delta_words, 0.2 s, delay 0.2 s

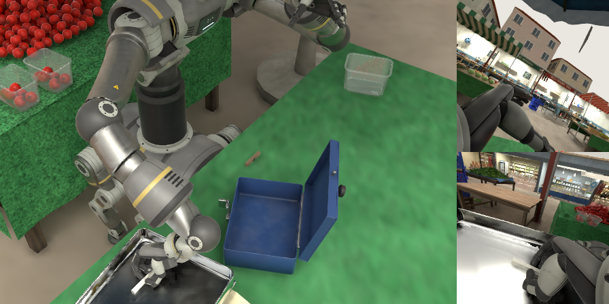R -181 996 633, -28 89 -36, -79 0 61, 1, tips 15 27 90, 16 46 92, 5 36 61, -8 34 54, -18 33 49. L 180 552 973, -27 14 -95, -89 34 31, 81, tips 13 10 103, 18 -89 104, 3 -89 105, -11 -90 102, -24 -88 86. Camera 1129, 0 69 72, 100 0 0

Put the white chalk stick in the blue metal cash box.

R up 13 close 1t500504499i500497499m500500496r500500497l501500498 L right 0
